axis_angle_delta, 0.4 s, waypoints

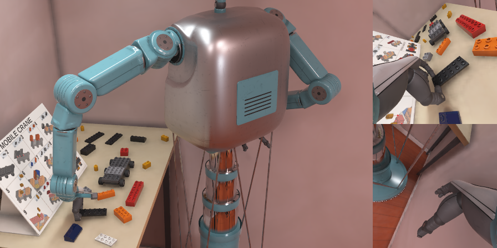R 93 -275 -11, -28 -30 -91, 87 33 -38, 96, tips 15 -12 123, 21 106 124, 4 106 125. L 96 538 7, 0 0 -100, -87 50 0, 15, tips 18 -25 107, 19 -67 108, 7 -43 64. Base. Camera -1142 999 982, 72 -53 -45, -59 -80 -1

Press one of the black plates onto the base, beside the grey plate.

right thumb: 0.0 0.0 0.0; index: 0.0 0.0 0.0
left rotation: 0.04 -0.85 -0.53 0.1; gripper: 0.0; thumb: 0.1 -1.4 -0.6; index: 0.2 1.4 -0.7; middle: 0.0 -0.1 -0.1
base: 0.0 0.0 0.0
